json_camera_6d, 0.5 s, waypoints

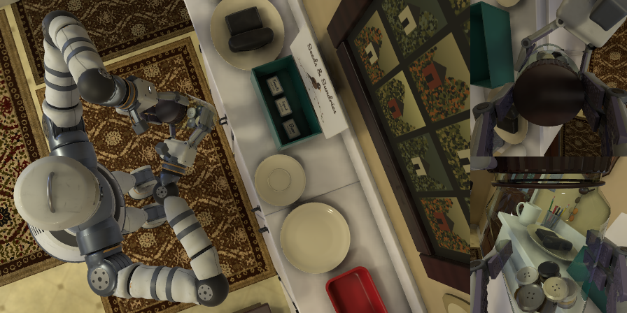R -116 -124 1040, 29 -95 9, 85 21 -48, 89. L -163 -120 958, 48 8 88, -84 35 42, 79. Camera 1134, 0 -11 -99
{"right": {"position": [-0.116, -0.124, 1.040], "rotation": [-0.443, -0.215, -0.870, 0.848, 0.213, -0.485], "gripper": 0.089}, "left": {"position": [-0.163, -0.120, 0.958], "rotation": [0.270, 0.934, -0.232, -0.837, 0.347, 0.423], "gripper": 0.079}}

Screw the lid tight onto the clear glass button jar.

{"right": {"position": [-0.116, -0.122, 1.040], "rotation": [-0.438, -0.202, -0.876, 0.853, 0.214, -0.476], "gripper": 0.079}, "left": {"position": [-0.164, -0.121, 0.958], "rotation": [-0.659, 0.694, 0.289, -0.589, -0.716, 0.374], "gripper": 0.069}}
